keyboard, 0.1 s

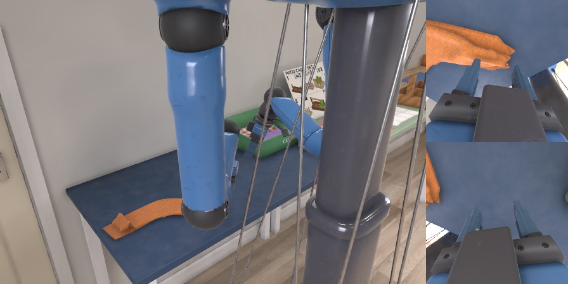R 116 532 1089, -36 93 10, 28 0 96, 60. L -5 591 899, -14 99 3, 97 14 -21, 60. Base. Camera 1477, -2 41 91, 100 4 0

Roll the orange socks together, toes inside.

L> f11
